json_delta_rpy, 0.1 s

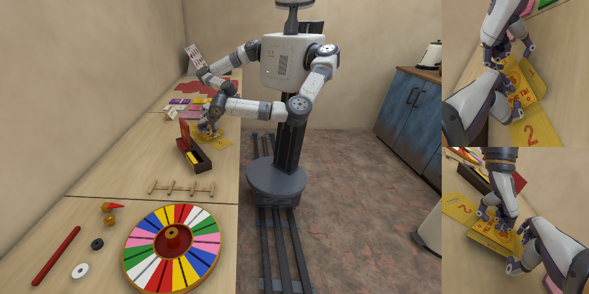R 510 -127 32, 31 -1 -95, 95 -3 31, 38, tips 15 10 113, 15 82 114, 6 43 74, -10 40 66, -22 39 59. L 556 -55 3, 2 4 -100, 4 100 4, 11, tips 17 -28 107, 18 -65 107, 6 -43 74, -10 -40 66, -21 -40 60. Base. Camera 1094 689 525, -53 -65 -54, -76 65 -4

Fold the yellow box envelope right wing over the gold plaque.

{"right": {"position": {"x": 3.7, "y": -0.2, "z": 1.4}, "grip": 0.38}, "left": {"grip": 0.17, "index": {"index_x": 0.0, "index_y": -1.3, "index_z": -0.8}}}
